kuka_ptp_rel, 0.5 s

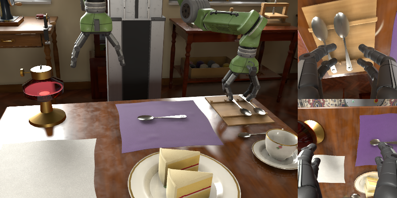R joints 0 -44 89 70 114 155 24, 402 -198 960, 0 0 -100, 0 100 0, 126, tips 18 -74 147, 18 74 147, -18 74 147, -18 -74 147. L joints 17 -31 68 60 41 -119 103, 417 295 818, 0 -1 -100, -19 -98 1, 46, tips 18 31 147, 18 -31 146, -18 -31 146, -18 31 146. Torso joints 738. Base. Camera 1274 -225 1247, -88 20 -43, 20 98 3

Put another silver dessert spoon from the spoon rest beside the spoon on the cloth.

L: PTP_REL {A1 0.31, A2 0.27, A3 -0.08, A4 -1.67, A5 -1.41, A6 2.07, A7 7.55}
L: GRIP(46.4)
